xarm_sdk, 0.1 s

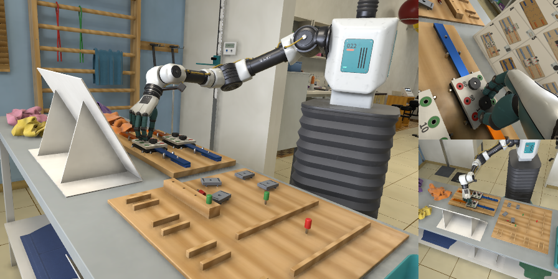R 464 -579 60, 0 0 -100, 98 21 0, 32, tips 15 23 124, 24 70 125, 6 70 125, -10 40 66, -21 39 60. Base. Camera 1245 116 315, -84 -48 -24, -51 86 7
arm.set_servo_cartesian([464.4, -579.5, 60.0, 179.7, -0.1, 102.1])
arm.set_gripper_position(281)
arm.move_thumb(15.3, 23.2, 124.2)
arm.move_index(23.6, 69.8, 125.0)
arm.move_middle(6.5, 70.0, 125.4)
arm.move_ring(-9.6, 39.9, 65.8)
arm.move_little(-21.2, 39.2, 59.6)
base.move(0.0, 0.0, 0.0)

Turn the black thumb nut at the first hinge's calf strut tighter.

arm.set_servo_cartesian([464.4, -579.5, 60.1, 179.7, 0.0, 102.1])
arm.set_gripper_position(211)
arm.move_thumb(15.3, 26.3, 124.2)
arm.move_index(23.6, 66.7, 125.0)
arm.move_middle(6.5, 65.0, 125.4)
arm.move_ring(-9.7, 39.9, 65.8)
arm.move_little(-21.0, 39.3, 59.0)
